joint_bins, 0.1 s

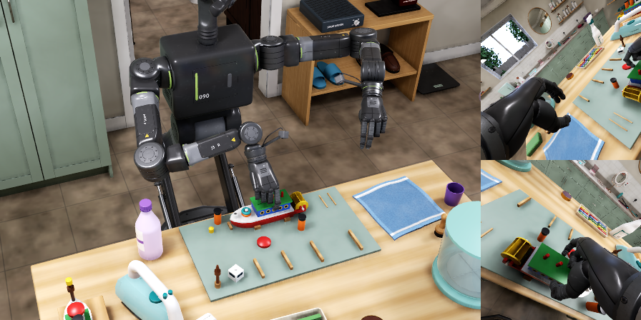R joints 73 15 -74 103 38 -95 79, 484 33 79, -2 7 -100, 100 -1 -2, 41, tips 15 9 118, 16 85 118, 7 44 70, -10 41 62, -22 40 55. L joints 101 82 -85 110 92 -45 5, 499 331 236, 30 -16 -94, -85 41 -34, 35, tips 15 -22 124, 24 -72 125, 7 -72 125, -10 -41 66, -21 -39 59. Torso joints 279. Base. Camera 1788 -594 1429, -71 29 -64, 37 93 1

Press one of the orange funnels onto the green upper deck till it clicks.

128 128 128 128 128 128 128 110 128 128 128 128 128 128 128 128 128 128 127 129 128 128 128 134 121 117 142 100 128 162 93 128 128 128 128 128 128 128 128 128 128 128 128 128 128 128 128 128 128 128
